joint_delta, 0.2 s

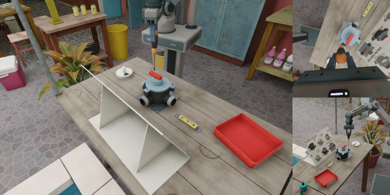R joints 19 49 75 85 -47 82 -52, 562 219 289, 0 0 -100, 95 32 0, 30. Torso joints 592. Camera 1201 613 581, -63 -44 -65, -55 83 -3

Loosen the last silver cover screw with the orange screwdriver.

R480454431502557465783490
